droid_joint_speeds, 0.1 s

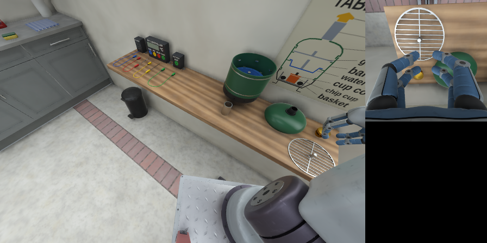R joints 49 22 120 1 38 -110, 549 -345 135, 0 1 -100, 49 87 1, 25, tips 18 -20 146, 18 21 147, -18 20 146, -18 -20 146. Torso joints 479. Camera 247 199 559, 56 7 -82, 13 -99 0

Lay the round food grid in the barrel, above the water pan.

[0.15, 0.32, 0.07, 0.00, -0.39, -0.15, 0.80, 0.000, 0.000, 0.000, 0.000, 0.000, 0.000, 0.000, 0.000, 0.000, 0.000, 0.000, 0.000, 0.000]
